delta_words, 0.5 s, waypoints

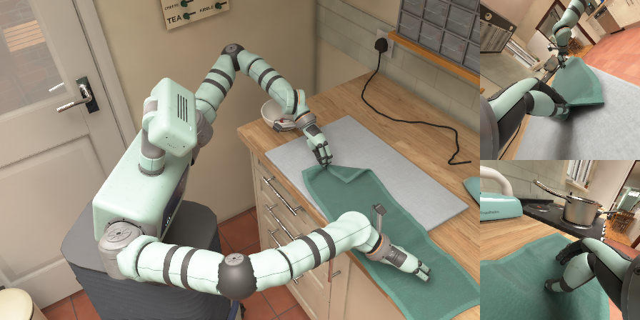R 327 943 606, 48 83 28, 62 -9 -78, 40, tips 11 12 105, 18 65 105, 3 65 106. L 155 919 963, 20 93 -31, -49 37 79, 0, tips 13 -37 105, 17 -49 106, 4 -47 106. Camera 960, -7 68 73, 100 10 0

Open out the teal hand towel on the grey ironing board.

R right 39 down 4 away 16 tipaway 0 open 1t499499500i500500500m500501500 L left 4 down 1 away 7 tipaway 5 tipleft 3 open 36t499522499i501485499m500483499
